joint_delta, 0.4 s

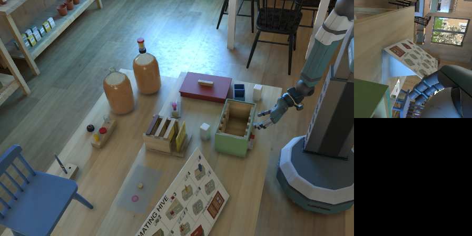R joints 49 50 120 -54 -61, 426 -455 1003, 0 -80 -60, 99 -8 10, 60, tips 15 9 124, 21 84 126, 4 85 125. Torso joints 796. Base. Camera 1393 -439 2065, -62 -26 -74, -30 95 -8

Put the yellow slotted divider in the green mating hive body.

R512492410653667470t500516500i500485500m500485500
